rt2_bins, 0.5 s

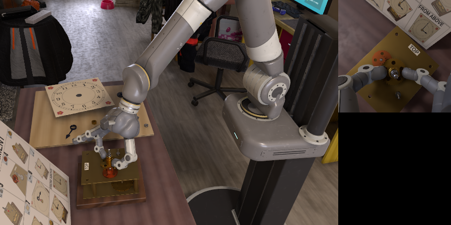R 582 119 929, 37 28 -89, 68 -73 4, 28, tips 0 -27 158, 30 121 161, 0 24 160, -30 123 158. Base. Camera 568 834 1640, -18 -79 -59, -98 17 7

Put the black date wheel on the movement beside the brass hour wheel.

0 128 127 162 128 128 128 208 128 128 128 128 129 128 128 128 128 128 129 128 128 128 128
